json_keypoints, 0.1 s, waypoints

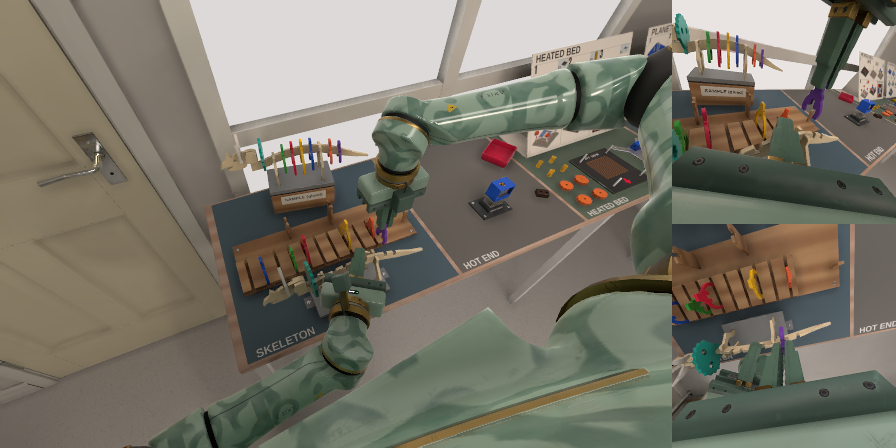R 377 -295 182, 1 0 -100, -9 -100 0, 5. L 365 -234 121, 77 -61 -15, -62 -78 0, 0. Base. Head -28 52. Camera 98 -35 644, 54 -29 -79, -48 -88 0
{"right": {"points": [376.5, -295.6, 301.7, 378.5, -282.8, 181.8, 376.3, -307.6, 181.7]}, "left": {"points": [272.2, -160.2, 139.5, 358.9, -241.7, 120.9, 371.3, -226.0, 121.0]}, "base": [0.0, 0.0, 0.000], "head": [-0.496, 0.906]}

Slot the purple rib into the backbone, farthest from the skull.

{"right": {"points": [355.9, -317.3, 278.3, 356.0, -307.0, 158.3, 354.0, -327.4, 158.3]}, "left": {"points": [271.5, -160.9, 134.9, 358.3, -241.7, 114.0, 370.6, -226.0, 114.0]}, "base": [0.0, -0.1, -0.001], "head": [-0.489, 0.900]}
